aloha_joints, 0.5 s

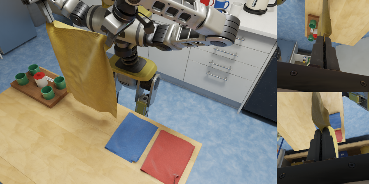R joints 158 49 -110 106 -32 96 154, 288 -158 1302, 2 26 -96, -100 8 0, 2. L joints 142 50 -97 104 -33 89 -30, 309 121 1301, -4 -46 -89, 100 -7 0, 2. Torso joints 447. Base. Camera 803 475 1691, -62 -31 -72, -46 89 1
[2.481, 0.876, -1.687, 1.823, -0.573, 1.556, -0.525, 0.02, 2.763, 0.852, -1.928, 1.857, -0.555, 1.669, 2.695, 0.01, 0.447, 0.000, 0.000, 0.000]

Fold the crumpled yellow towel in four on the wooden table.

[2.480, 0.875, -1.687, 1.822, -0.572, 1.556, -0.526, 0.00, 2.763, 0.852, -1.928, 1.856, -0.555, 1.670, 2.693, 0.00, 0.447, 0.000, 0.000, 0.023]
